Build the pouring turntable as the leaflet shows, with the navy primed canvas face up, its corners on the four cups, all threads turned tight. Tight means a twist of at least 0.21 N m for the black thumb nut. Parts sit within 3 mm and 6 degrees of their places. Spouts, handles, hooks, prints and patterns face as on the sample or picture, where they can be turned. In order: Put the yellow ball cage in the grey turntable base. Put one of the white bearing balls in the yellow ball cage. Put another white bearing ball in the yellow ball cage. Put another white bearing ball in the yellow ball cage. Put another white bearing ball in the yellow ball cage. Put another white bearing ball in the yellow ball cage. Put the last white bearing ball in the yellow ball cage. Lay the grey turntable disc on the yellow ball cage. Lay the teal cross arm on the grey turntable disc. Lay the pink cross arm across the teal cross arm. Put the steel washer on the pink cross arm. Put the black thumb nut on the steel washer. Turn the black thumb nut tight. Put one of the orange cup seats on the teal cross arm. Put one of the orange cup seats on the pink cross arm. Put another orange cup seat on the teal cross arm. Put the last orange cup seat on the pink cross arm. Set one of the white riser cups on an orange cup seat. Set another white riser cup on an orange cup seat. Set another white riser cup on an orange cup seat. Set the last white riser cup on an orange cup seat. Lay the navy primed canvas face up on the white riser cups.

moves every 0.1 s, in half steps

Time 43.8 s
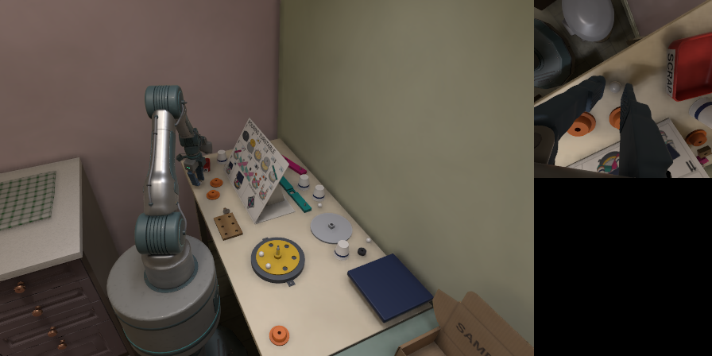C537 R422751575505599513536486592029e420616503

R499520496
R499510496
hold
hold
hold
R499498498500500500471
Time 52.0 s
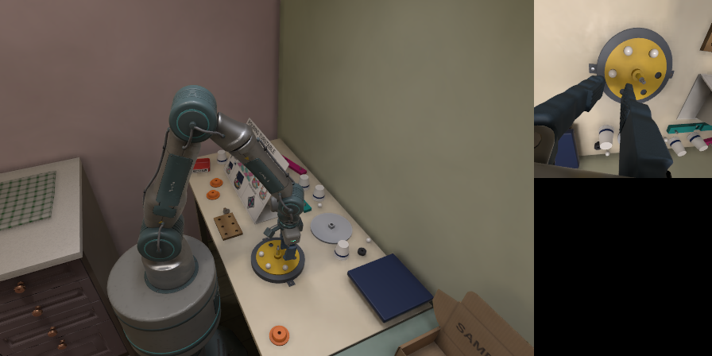C537 R516727448497599514477486596030e456589432

R529422565500480500500
R539452588499480502500
R543476600499480502500
R546490606502482501500
R546492605503482499500
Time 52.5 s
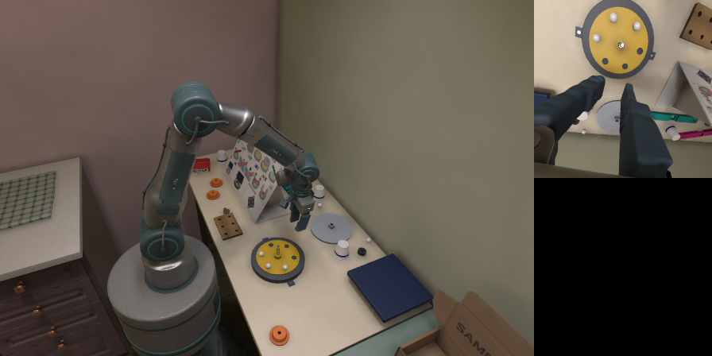C537 R526712470494599512460487591030e458590439

R546494603503482499500
R548494605503482499500
R547494605503480499500
R547492604501480498500
R547492603501482498500
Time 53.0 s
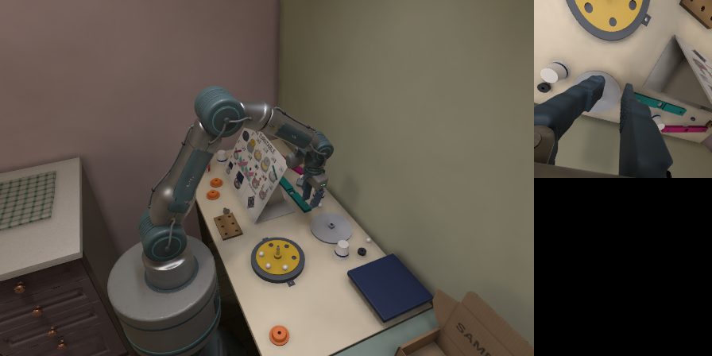C537 R539711497492599511445487583030e470599452

R547494603503482499500
R548494602503482500500
R547496601503482500500
R543510599501482498500
R539530592501480498500
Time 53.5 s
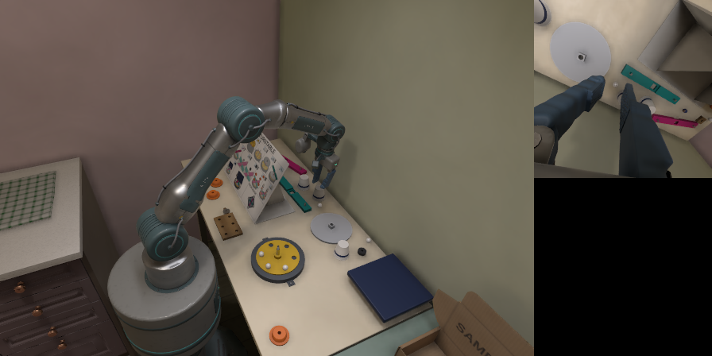C537 R551711523490599510433486573030e483613468

R527562571501480499500
R514586545503482500500
R504594521501484499500
R497586508502486499500
R494568502502488499500
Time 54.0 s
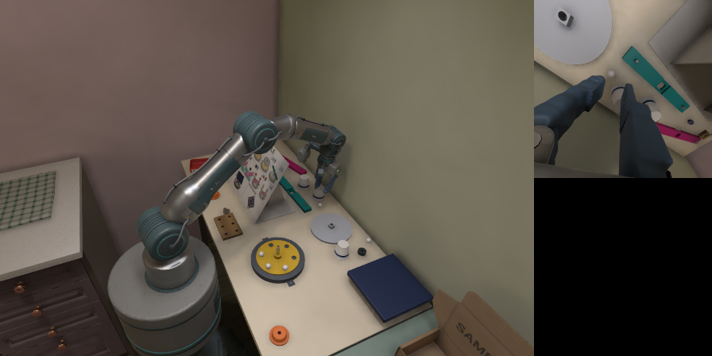C537 R555731535489599508422486562030e491629478

R496550501502492499500
R497526500502496499500
hold
hold
hold
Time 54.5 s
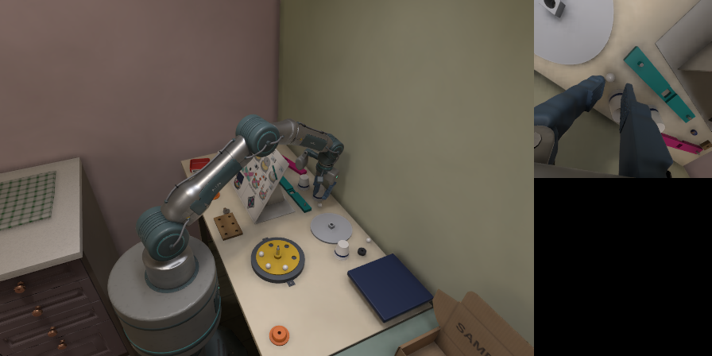C537 R555738535489599508420486558030e492632479

hold
hold
hold
R498496497
R498496494
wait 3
R503502498
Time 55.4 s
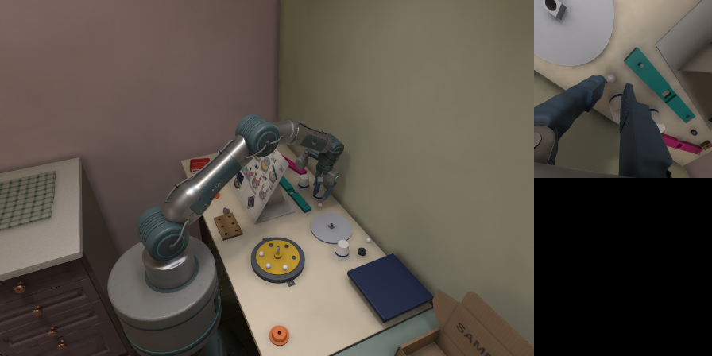C537 R555738535489599508420486558030e492632479

R506512495
R506540495
R502562496
R500560497
R500540497
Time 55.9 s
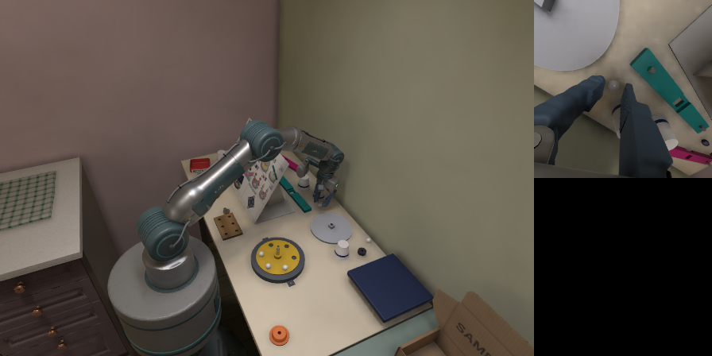C537 R556749534489599508420486558030e496638481

R499524496
R499518496
R500510497
hold
hold
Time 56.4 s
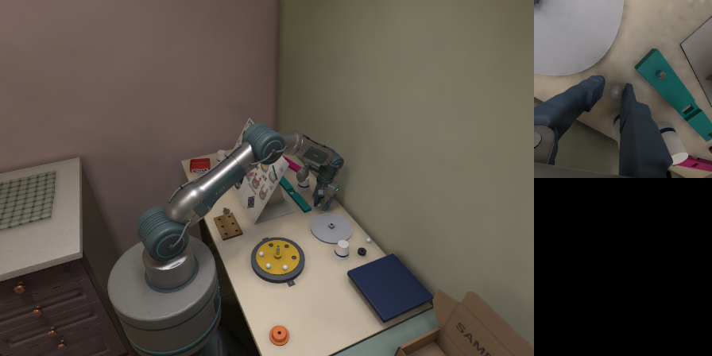C537 R556754534489599508420486558030e497640481

hold
R498496497500500500470
hold
hold
hold
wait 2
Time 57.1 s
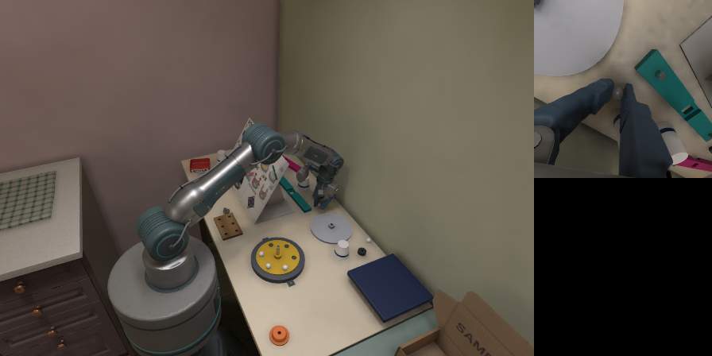C537 R556754534489599508420486558016e497640481

hold
hold
R497486500
R499470498
R499444498
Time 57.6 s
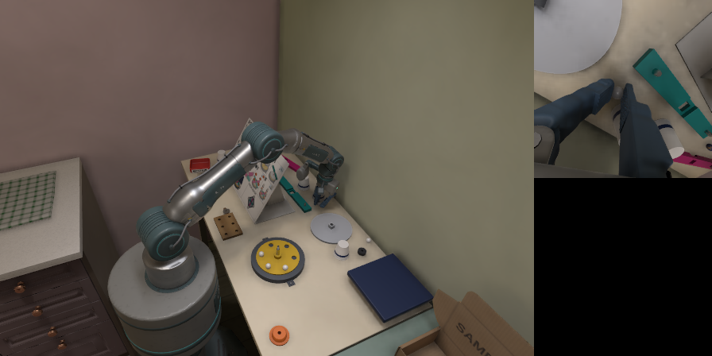C537 R556750534489599508420486558016e496639481

R501422492
R507408472
R519410449
R532438422
R541468403
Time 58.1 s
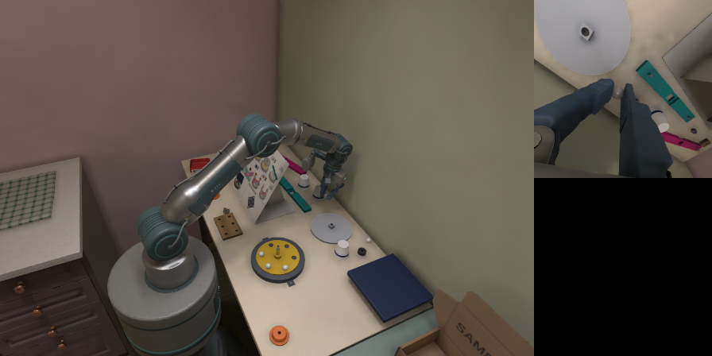C537 R561732523489599508420486558016e494628473

R545492393
R546498390
R539504387
R532504388
R513504386
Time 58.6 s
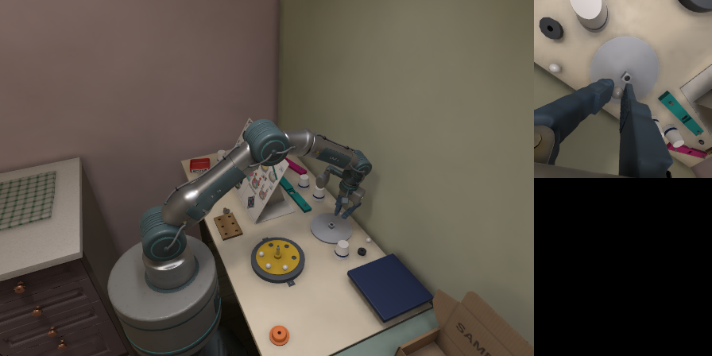C537 R571732498488599509420486558016e499626459

R493502386
R464502393
R438504404
R414504424
R401502439
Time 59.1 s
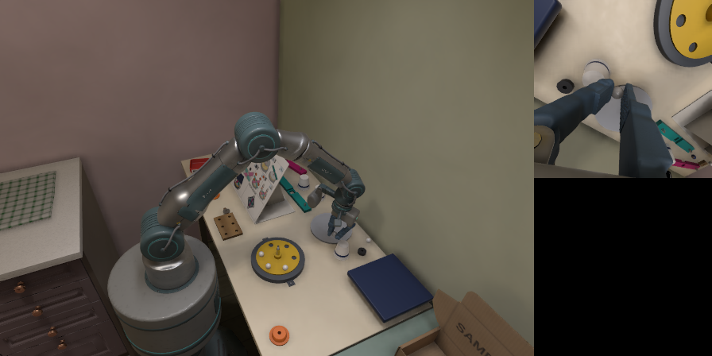C537 R558734471489599509420486558016e493614447

R393502452498502501500
R390504459
R388506463
R391510464
R406522468
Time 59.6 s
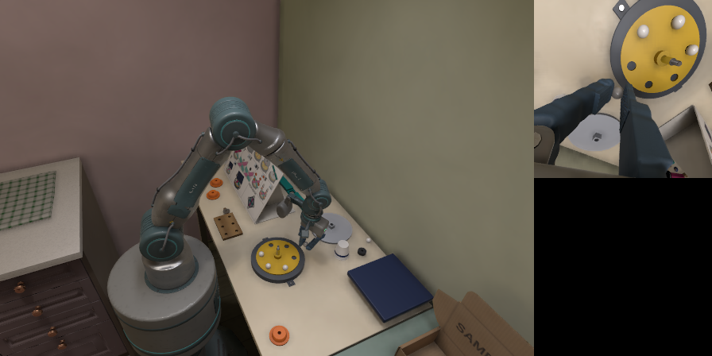C537 R533736462490599509420487559016e478601441

R428534474
R456540485
R480536493
R493520498
R497506500
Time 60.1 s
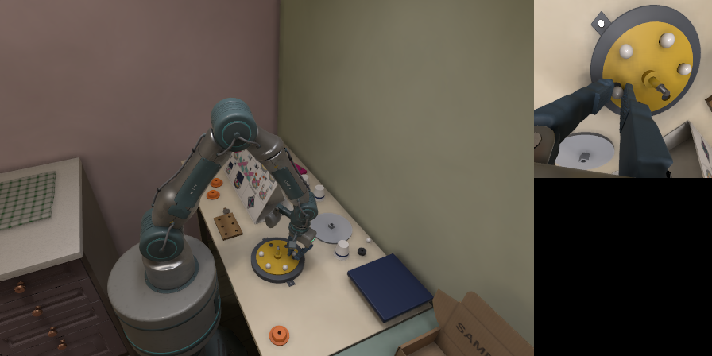C537 R523745458489599508421486559016e479601441

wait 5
R498498501
hold
hold
hold
R499506498
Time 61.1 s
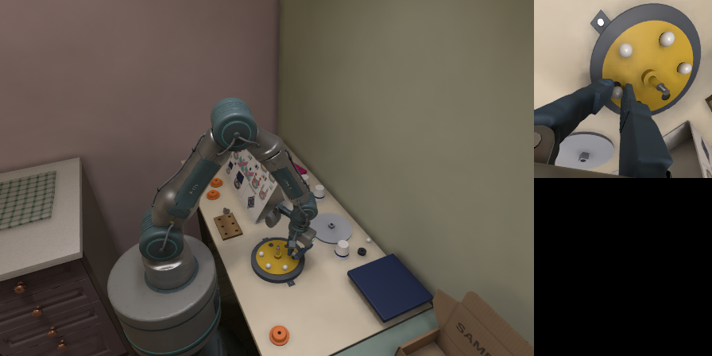C537 R523745458489599508421486559016e479601441

R500514497
R500516497
R499512498
hold
R497500500
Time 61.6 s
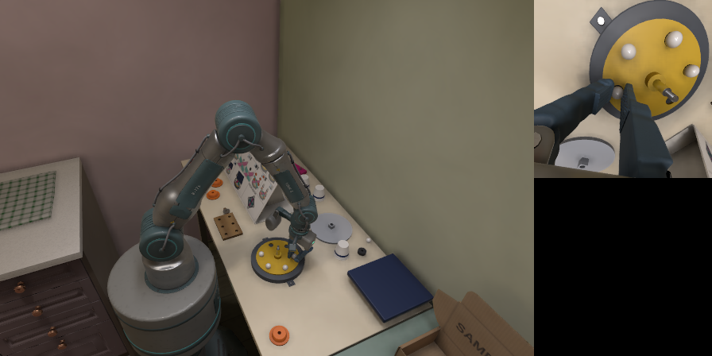C537 R523748458489599508421486559016e481603441

hold
hold
R497498500500500500510
hold
hold
R500498500
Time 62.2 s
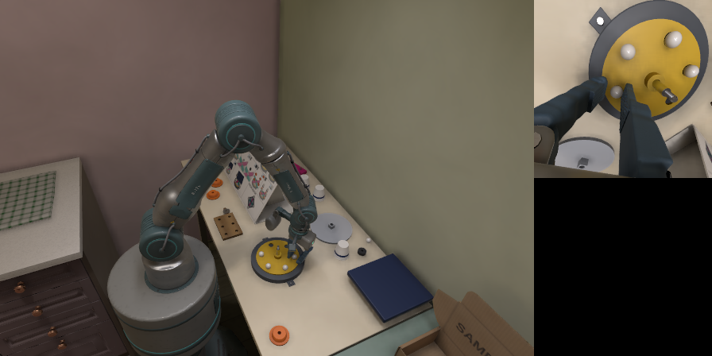C537 R523748458489599508421486559026e481603441

hold
hold
hold
R496490501500500500503
R496480501
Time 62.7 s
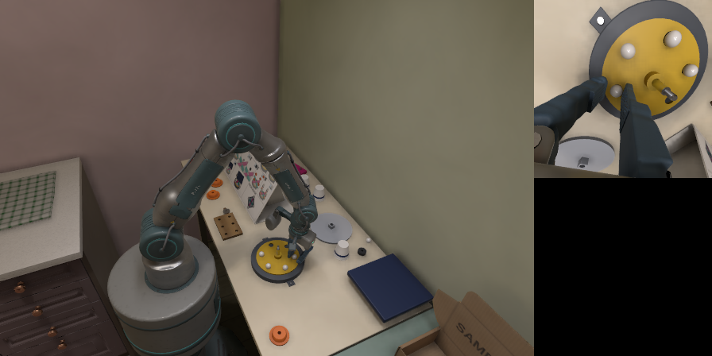C537 R523747458489599508421486559026e481603441

R496466501
R498458501
R513448508503504498500
R534444515506508495500
R565454523508512494500
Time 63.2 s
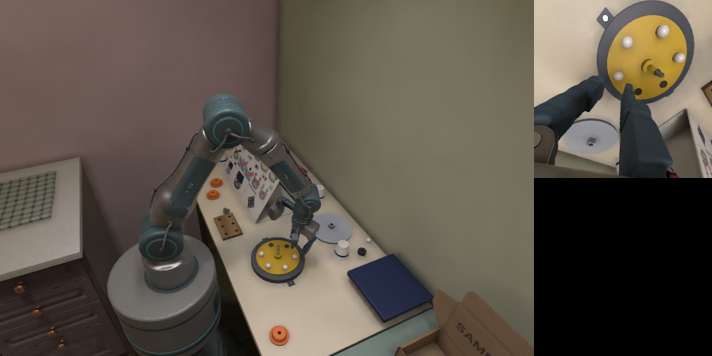C537 R526737460491599511422486561029e474598440

R592470532509514493500
R606484540509516492500
R606490540509516489500
R607492540509516489500
R607492538509516489500
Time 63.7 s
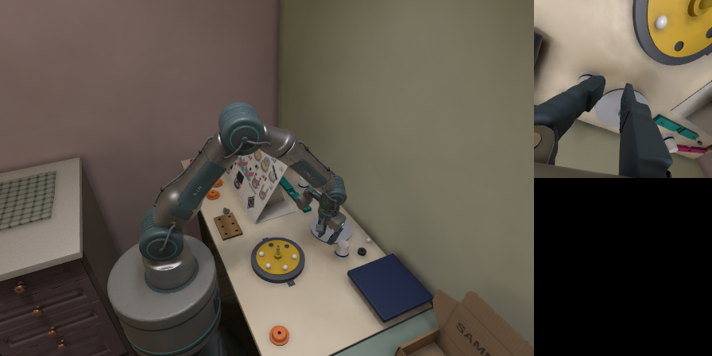C537 R555732470500598519431486571029e484605442

R608492541510516490500
R607492541511516488500
R606494539509516487500
R606496538509516486500
R606510536507514488500
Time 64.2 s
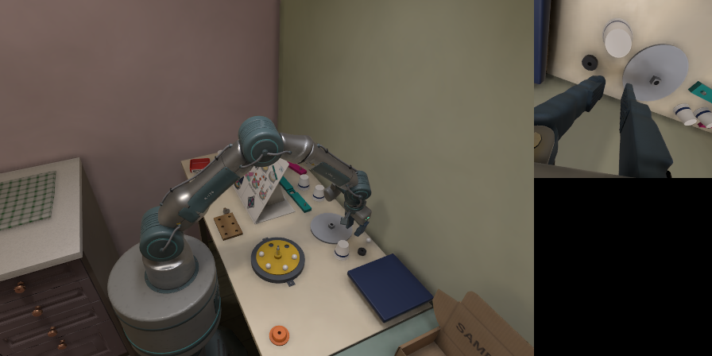C537 R582732480512596525440487579029e495616445

R600526533508514489500
R581546524508514489500
R557554516508514488500
R535550508504510490500
R520540502502506492500
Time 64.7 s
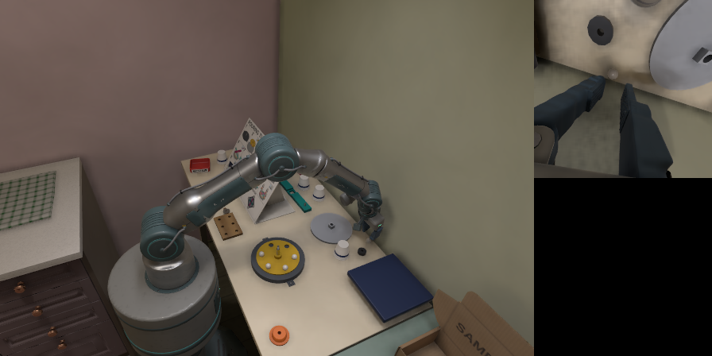C537 R598742485521594528447487584029e506630448

R507522500
hold
R498498499
hold
hold
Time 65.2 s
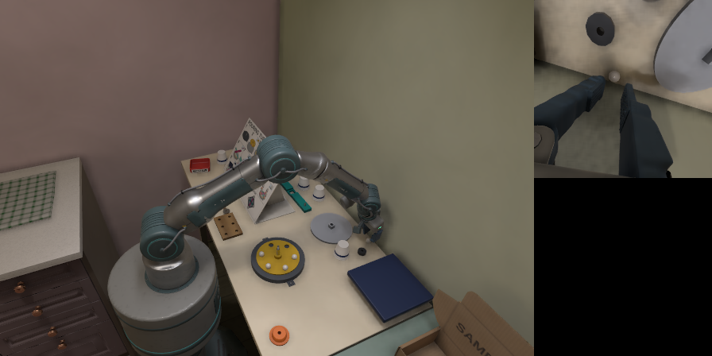C537 R599746486523593528447487584029e507632448

R503502499
R505508498
R505520496
R502526497
R500528496
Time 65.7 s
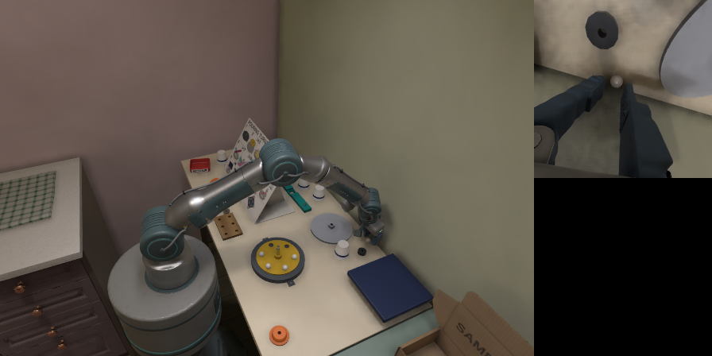C537 R601750485523593528447487584029e509635448

R499522497
R499512497
hold
hold
hold
R498496499500502500471
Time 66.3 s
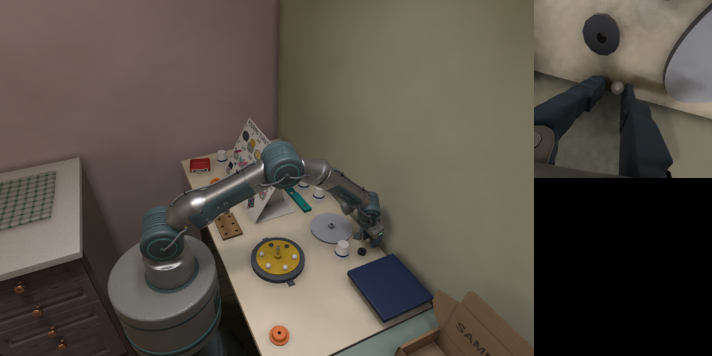C537 R601753485523593528448487584029e510637449

hold
hold
hold
hold
hold
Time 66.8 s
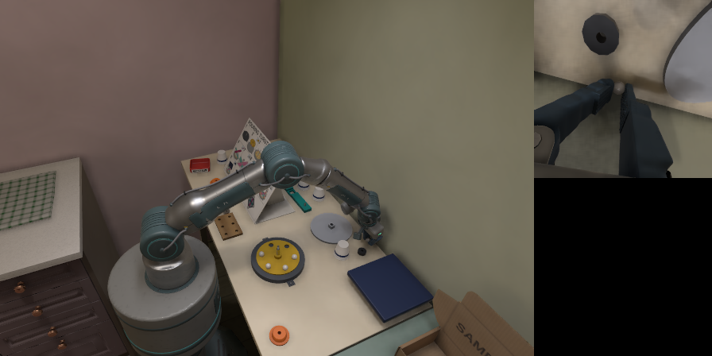C537 R601753485523593528448487585016e510637449

hold
hold
R497486501
R495472502500498500500
R480454503499486502500
R464444507497474505500
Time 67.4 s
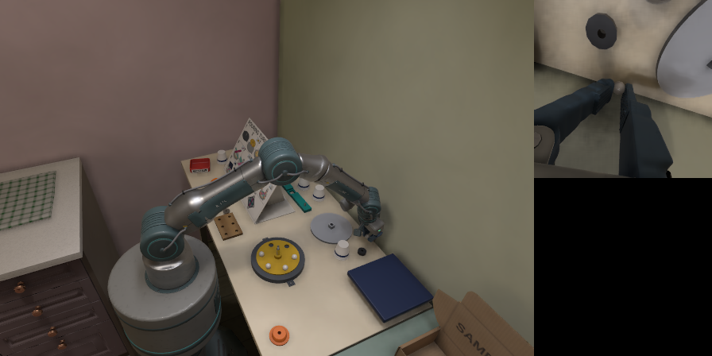C537 R599747485521593529443487581016e508634448

R448442506496466507500
R435448504494464508500
R424458497494462508500
R419470493493462508500
R417484487493462507500
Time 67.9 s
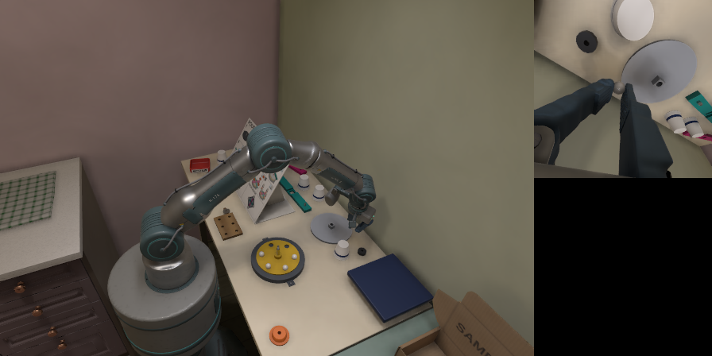C537 R581737485506596529421487560016e501623447

R415492484492462507500
R414496483492462506500
R414496483492464506500
R414498482491464505500
R415498482491462504500
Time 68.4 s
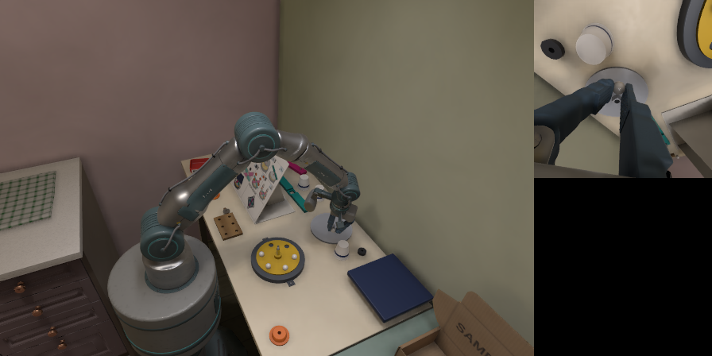C537 R560736481494597522406487532016e493614447

R416498481491462504500
R418498481491464503500
R417498483490464503500
R417498482490462502500
R417498481490462501500
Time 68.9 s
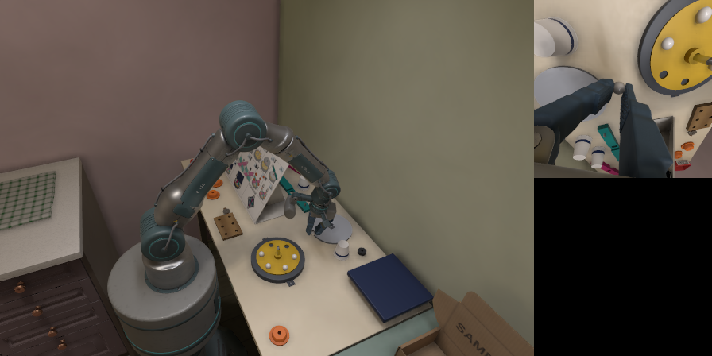C537 R539736477487599511401487501016e484606448

R417498481490464501500
R418500481490464502500
R421506480490464501500
R430520482492464499500
R440530486492468498500
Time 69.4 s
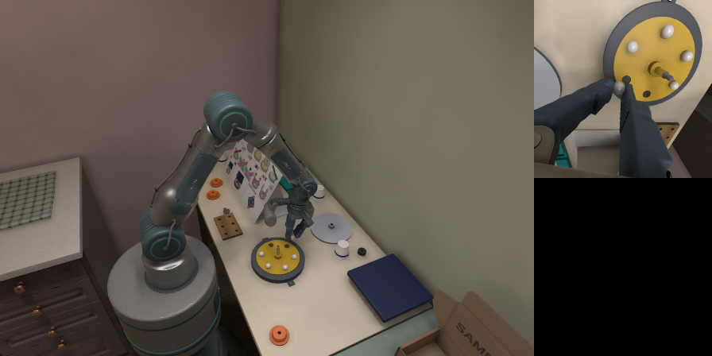C537 R520739472486599499405486471016e475600450

R461536490494474498500
R481532494496480499500
R494520498
hold
R498498499498500499500
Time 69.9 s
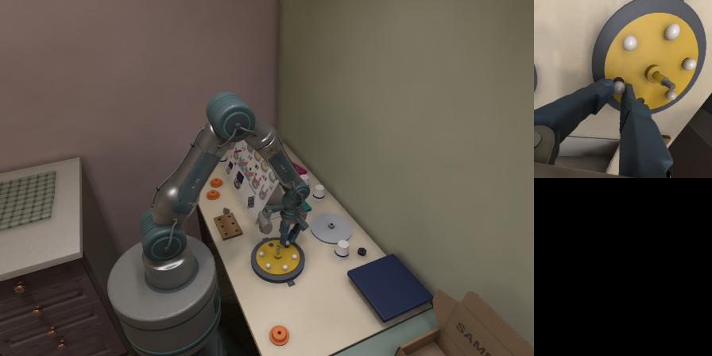C537 R516745472487599495409486460016e476602453

hold
R499498497500500500500
hold
hold
hold
R498504499
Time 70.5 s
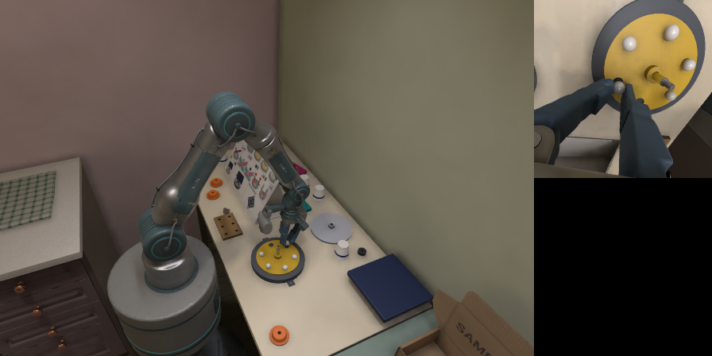C537 R516745471487599494409486460016e476602453

R498512499
R498516499
R498512499
hold
hold
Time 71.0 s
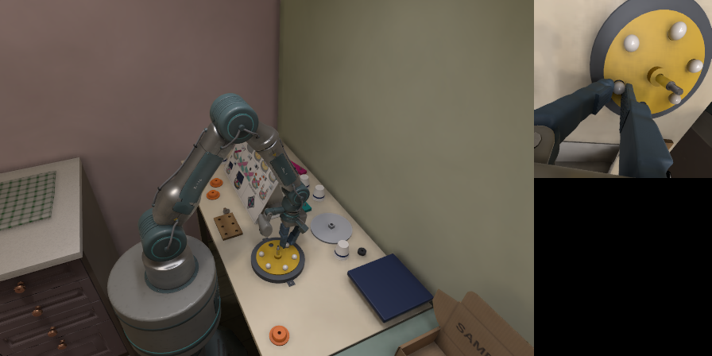C537 R516748471487599494409486460016e478604454

hold
R499498497500500500510
hold
hold
R498498499
